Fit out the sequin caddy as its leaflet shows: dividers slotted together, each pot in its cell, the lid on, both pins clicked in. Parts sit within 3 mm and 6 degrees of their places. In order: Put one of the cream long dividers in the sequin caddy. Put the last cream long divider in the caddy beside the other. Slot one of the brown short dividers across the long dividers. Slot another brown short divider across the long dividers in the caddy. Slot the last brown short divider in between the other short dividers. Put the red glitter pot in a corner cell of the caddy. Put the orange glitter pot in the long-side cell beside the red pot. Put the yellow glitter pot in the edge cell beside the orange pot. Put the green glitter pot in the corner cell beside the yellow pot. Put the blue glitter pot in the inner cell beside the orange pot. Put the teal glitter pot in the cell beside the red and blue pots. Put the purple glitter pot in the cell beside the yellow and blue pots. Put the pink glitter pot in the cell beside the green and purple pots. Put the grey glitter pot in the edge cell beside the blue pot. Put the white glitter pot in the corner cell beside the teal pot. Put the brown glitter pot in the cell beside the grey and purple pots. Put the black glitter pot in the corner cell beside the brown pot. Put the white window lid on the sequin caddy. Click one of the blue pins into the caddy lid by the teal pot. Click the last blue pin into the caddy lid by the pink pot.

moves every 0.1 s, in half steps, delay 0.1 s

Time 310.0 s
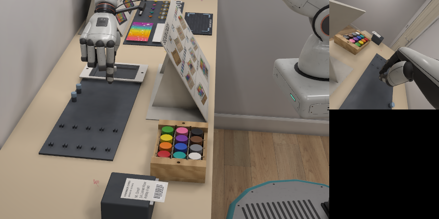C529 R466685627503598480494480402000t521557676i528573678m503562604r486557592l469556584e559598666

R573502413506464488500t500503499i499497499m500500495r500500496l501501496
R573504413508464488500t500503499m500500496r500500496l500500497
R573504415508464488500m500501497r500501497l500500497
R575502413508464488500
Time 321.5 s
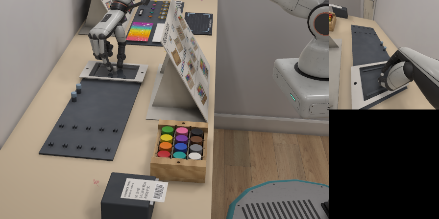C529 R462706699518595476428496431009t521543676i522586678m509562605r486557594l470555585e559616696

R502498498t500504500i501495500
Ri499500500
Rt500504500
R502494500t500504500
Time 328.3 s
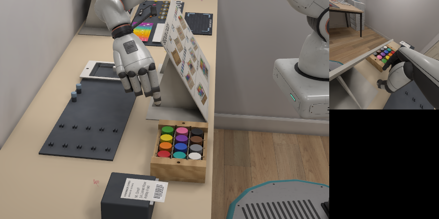C529 R498690614530595502521496402025t521534676i522599679m509562605r486557594l470556584e562593650

R460496604502534502500
R458498604502534502500
R460496602500534500500
R460496602500534500500
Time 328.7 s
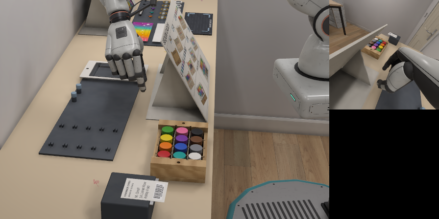C529 R489690636530595494495496400025t521534676i522599679m509562605r486557594l470556584e562593663

R460496604502534502500
R462498602502534502500
R462496602502534502500
R460498604502534502500t500501501
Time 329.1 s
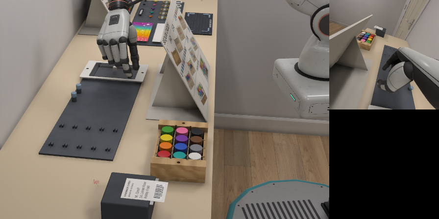C529 R480689658528595487469496405025t521534676i522599679m509562605r486557594l470556584e562595675

R460496602502534502500
R460496602502534502500t500501500
R462496600500534502500
R462498598500534504500
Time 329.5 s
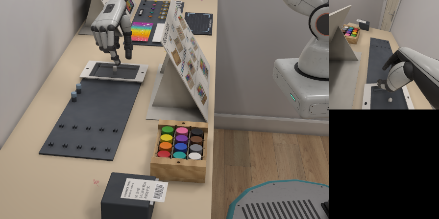C529 R470689680524595480446496416024t521535677i522599679m509562605r486557594l470556584e562601685

R465506589502530504500
R473516571502524502500
R482530543502516502500
R491536520502508502500
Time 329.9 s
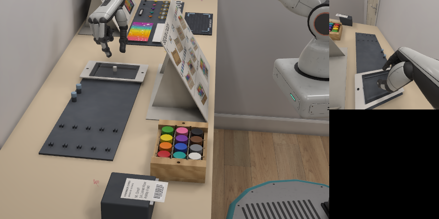C529 R463691698519595475429496429024t521535676i522599679m509562605r486557594l470556584e561609694

R498526502
R500514496
R502506496502500502500
hold
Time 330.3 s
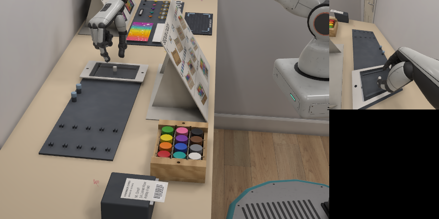C529 R462697699518595475428496431024t521535676i522599679m509562605r486557594l470556584e561613696

R502498498
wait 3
R502498498
R502498496
hold
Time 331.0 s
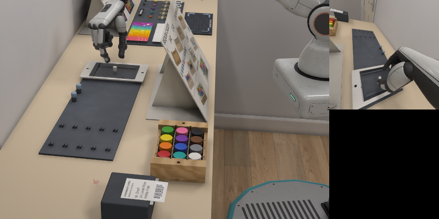C529 R462697699518595476428496431024t521535676i522599679m509562605r486557594l470556584e561612696

R502498496
hold
hold
hold
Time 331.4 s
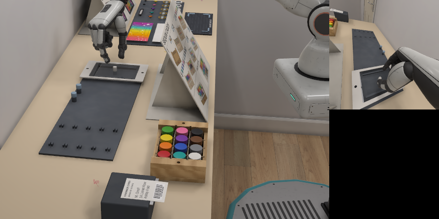C529 R462697698518595476428496431024t521535676i522599679m509562605r486557594l470556584e561612695

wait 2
R504504500
R504514500
R504530500
R502538498
R502532498
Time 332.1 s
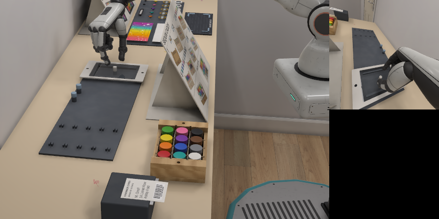C529 R463701699518595476428496431024t521535676i522599679m509562605r486557594l470556584e560613696

R502518498
R502508500
R502506500
hold
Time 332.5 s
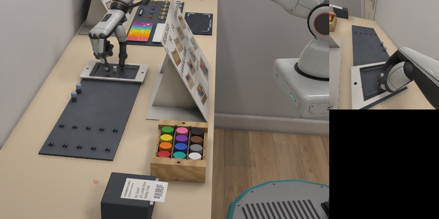C529 R463706698518595476428496431024t521536676i522599679m509562605r486557594l470556584e559616696

hold
hold
Rt499499500
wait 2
R504498498t499504500i499495500
R504494498502498502500t499510500i500489500
R504494496506492508500t500511500i501488500
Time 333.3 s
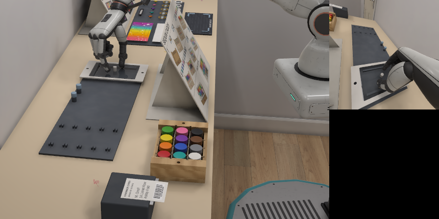C529 R463706699518595476428496431023t522536676i521598679m509562605r486557594l470556584e559616696

R504494494513484516500t500509500i501494500
R506494494517478519500t500502500i500497500
R508496494517476521500t500499500
R508498496515478519500t500502499i500495498m500500499r500500499
